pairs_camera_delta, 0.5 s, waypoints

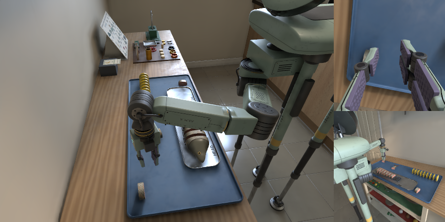R -65 174 738, 3 77 64, 92 -27 28, 34. Base. Camera 700, -2 -78 -63

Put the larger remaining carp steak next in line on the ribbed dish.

position x=-27 y=+36 z=-42 rotation rx=-0.6 ry=+8.8 rz=+7.6 | base forward=+0 left=+0 turn_left=+0.0
